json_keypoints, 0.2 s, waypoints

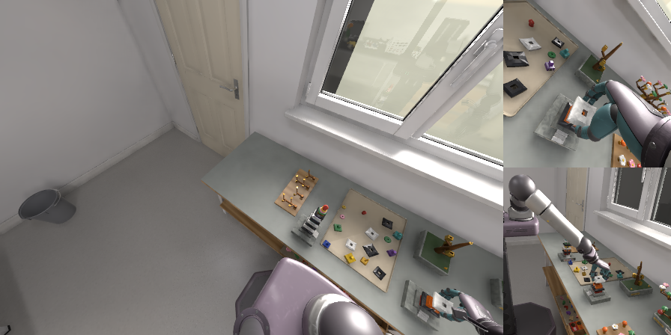R 413 -396 125, 1 -1 -100, 100 -2 1, 52, tips 15 10 124, 24 77 125, 6 77 125, -10 43 56, -22 41 51. Base. Camera 0 196 934, 48 37 -80, 61 -79 0
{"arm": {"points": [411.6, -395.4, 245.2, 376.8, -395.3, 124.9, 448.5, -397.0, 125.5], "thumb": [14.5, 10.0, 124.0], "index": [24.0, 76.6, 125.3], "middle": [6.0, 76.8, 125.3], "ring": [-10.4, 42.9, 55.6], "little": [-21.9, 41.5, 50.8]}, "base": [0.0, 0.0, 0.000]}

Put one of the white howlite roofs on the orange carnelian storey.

{"arm": {"points": [411.4, -395.2, 236.5, 384.0, -395.6, 116.2, 441.1, -396.9, 116.7], "thumb": [15.0, 24.2, 122.6], "index": [22.9, 69.9, 124.5], "middle": [6.5, 70.2, 124.2], "ring": [-10.7, 43.3, 55.4], "little": [-21.3, 41.0, 51.6]}, "base": [0.0, 0.1, 0.000]}
